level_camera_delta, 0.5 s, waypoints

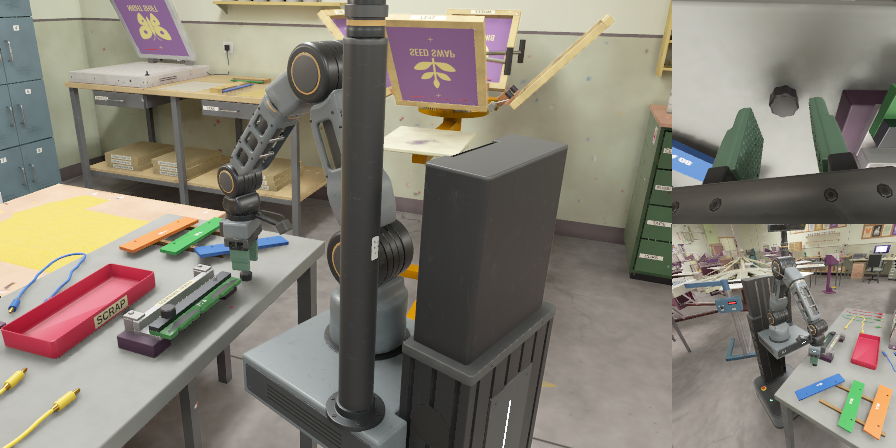R -195 539 1127, 1 100 0, -19 0 -98, 42. Base. Camera 586, 0 37 93, 100 -1 0

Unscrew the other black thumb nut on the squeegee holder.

R476428442501606500500 B500500500
